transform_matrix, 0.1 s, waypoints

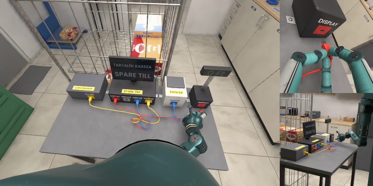R 509 -227 57, 78 -47 -41, -45 -88 16, 6, tips 0 -7 151, 12 7 153, -11 7 152. Base. Head 17 54. Camera 99 21 724, 56 17 -81, 29 -96 0
matrix: 0.442 -0.449 0.776 0.509 -0.059 -0.878 -0.475 -0.227 0.895 0.164 -0.415 0.057; gripper: 0.006; thumb: 0.000 -0.007 0.151; index: 0.012 0.007 0.153; middle: -0.011 0.007 0.152
base: 0.000 0.000 0.000
head: 0.299 0.949

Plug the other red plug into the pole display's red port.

matrix: 0.383 -0.505 0.773 0.524 -0.031 -0.844 -0.536 -0.240 0.923 0.181 -0.339 0.048; gripper: 0.000; thumb: 0.000 -0.006 0.150; index: 0.005 0.003 0.148; middle: -0.004 0.002 0.149
head: 0.300 0.949
